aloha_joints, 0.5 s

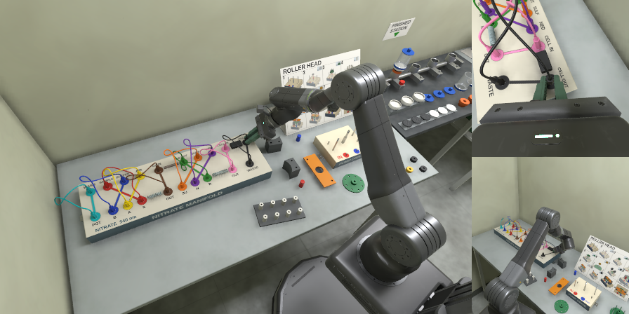R joints 6 59 66 53 51 -102, 706 32 74, 32 59 -74, 88 -47 0, 14. Torso joints 485. Base. Camera 131 595 1009, 45 -40 -80, -61 -79 5
[0.106, 1.030, 1.146, 0.932, 0.888, -1.776, 0.13, 0.485, 0.000, 0.000, 0.000]

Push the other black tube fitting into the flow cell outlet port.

[0.124, 0.994, 1.167, 0.920, 0.909, -1.772, 0.27, 0.485, 0.000, 0.000, 0.000]
